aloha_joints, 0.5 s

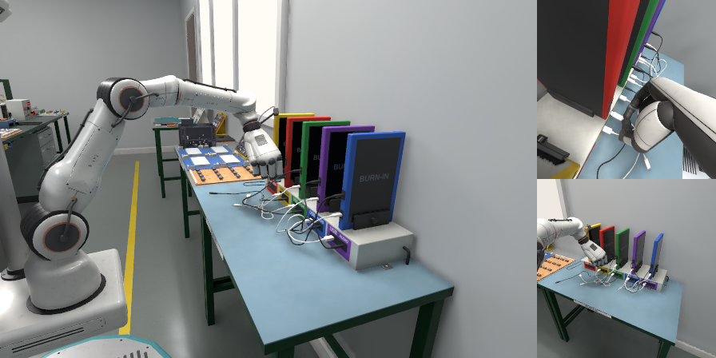R joints -18 27 73 -59 96 96, 719 96 111, 28 16 -95, -9 -98 -20, 0, tips 23 56 156, 26 75 157, 10 65 89, -15 61 79, -32 59 72. Torso joints 272. Base. Camera 187 -812 452, 47 83 -30, 88 -48 2
[-0.312, 0.471, 1.267, -1.024, 1.680, 1.670, 0.00, 0.023, 0.056, 0.156, 0.026, 0.075, 0.157, 0.010, 0.065, 0.089, -0.015, 0.061, 0.079, -0.032, 0.059, 0.072, 0.272, 0.000, 0.000, 0.000]

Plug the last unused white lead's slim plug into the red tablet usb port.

[-0.311, 0.485, 1.245, -1.027, 1.688, 1.662, 0.00, 0.025, 0.063, 0.152, 0.027, 0.069, 0.154, 0.009, 0.064, 0.089, -0.015, 0.061, 0.079, -0.031, 0.059, 0.072, 0.272, 0.000, 0.000, 0.000]
